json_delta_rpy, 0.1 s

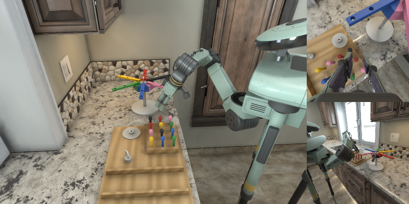R 561 176 168, 46 2 -89, 5 -100 0, 30. Base. Camera 146 832 654, 49 -70 -52, -82 -57 -2

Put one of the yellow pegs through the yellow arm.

{"arm": {"position": {"x": -7.7, "y": 11.8, "z": -10.1}, "rotation": {"roll": 0.0, "pitch": -1.5, "yaw": 0.2}}}
